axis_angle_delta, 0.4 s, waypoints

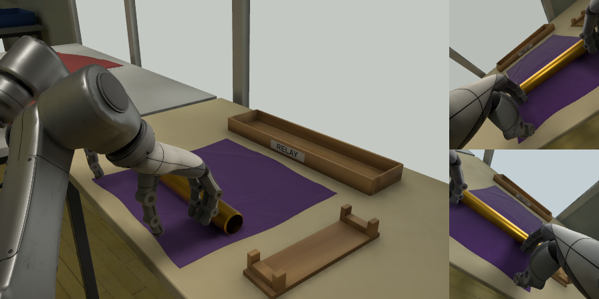R 465 -136 41, 0 0 -100, 100 0 0, 50, tips 13 18 134, 25 84 136, 7 84 136, -12 84 131. L 464 83 40, 0 1 -100, -100 1 0, 49, tips 13 -18 134, 25 -83 135, 7 -83 136, -11 -84 132. Base. Camera 216 -598 390, 54 73 -42, 80 -60 -2

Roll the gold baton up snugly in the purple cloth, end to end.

right position: 0.0 0.0 -2.5; gripper: 4.2; thumb: 0.1 0.2 0.0; index: 0.0 -0.3 0.0; middle: 0.0 -0.3 0.0; ring: 0.0 -0.2 0.0
left position: 0.1 0.0 -2.4; gripper: 4.5; thumb: 0.0 -0.3 -0.1; index: 0.0 0.2 0.0; middle: 0.0 0.1 -0.1; ring: 0.0 0.2 0.0
base: 0.0 0.0 0.0
